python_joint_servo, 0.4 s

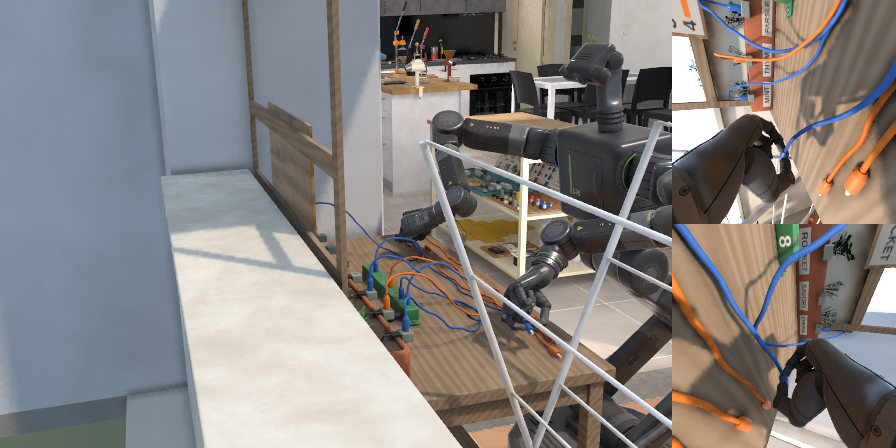R joints 109 38 -127 118 39 -98 73, 481 -297 39, -1 -75 -66, 100 -1 0, 2, tips 18 34 106, 18 58 109, 6 45 62, -10 43 56, -22 42 51. L joints 100 71 -113 124 21 -78 42, 478 410 52, 14 70 -70, -98 20 1, 2, tips 18 -35 106, 19 -58 108, 6 -45 63, -10 -43 56, -22 -42 51. Torso joints 218. Base. Camera 1185 1647 685, -23 -93 -27, -97 25 -4
right.servo_j([1.897, 0.658, -2.225, 2.066, 0.685, -1.715, 1.269])
right.gripper.move(0.002)
right.move_thumb(0.018, 0.034, 0.106)
right.move_index(0.018, 0.058, 0.109)
right.move_middle(0.006, 0.045, 0.062)
right.move_ring(-0.010, 0.043, 0.056)
right.move_little(-0.022, 0.042, 0.051)
left.servo_j([1.743, 1.244, -1.974, 2.172, 0.373, -1.359, 0.740])
left.gripper.move(0.002)
left.move_thumb(0.018, -0.035, 0.106)
left.move_index(0.019, -0.058, 0.108)
left.move_middle(0.006, -0.045, 0.063)
left.move_ring(-0.010, -0.043, 0.056)
left.move_little(-0.022, -0.042, 0.051)
torso.move(0.218)
base.move(0.000, 0.000, 0.000)

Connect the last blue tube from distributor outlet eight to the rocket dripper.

right.servo_j([2.038, 0.716, -2.189, 2.139, 0.784, -1.741, 1.182])
right.gripper.move(0.000)
right.move_thumb(0.019, 0.045, 0.101)
right.move_index(0.020, 0.047, 0.102)
right.move_ring(-0.010, 0.044, 0.056)
right.move_little(-0.021, 0.042, 0.051)
left.servo_j([1.913, 1.245, -1.802, 2.254, 0.786, -1.422, 0.647])
left.gripper.move(0.000)
left.move_thumb(0.020, -0.048, 0.098)
left.move_index(0.021, -0.045, 0.100)
left.move_middle(0.006, -0.044, 0.063)
left.move_ring(-0.011, -0.044, 0.056)
